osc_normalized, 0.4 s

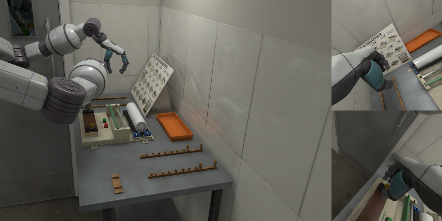R 561 293 897, 0 0 -100, -19 98 0, 33, tips 21 32 153, 34 85 155, 9 85 154. L 733 445 1033, -1 -1 -100, -100 -2 1, 41, tips 21 -27 153, 33 -88 154, 9 -89 154. Base. Camera 523 -1140 1476, 28 88 -39, 96 -28 5

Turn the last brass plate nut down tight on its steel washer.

[-0.038, 0.224, -0.006, -0.001, 0.003, 0.060, 0.46, 0.001, 0.006, 0.002, 0.000, 0.000, 0.000, 0.000, 0.000, 0.000, 0.000, 0.000, 0.000, 0.000, 0.000, 0.000, 0.32, 0.000, 0.000, 0.000, 0.000, 0.000, 0.000, 0.000, 0.000, 0.000, 0.000, 0.000, 0.000]
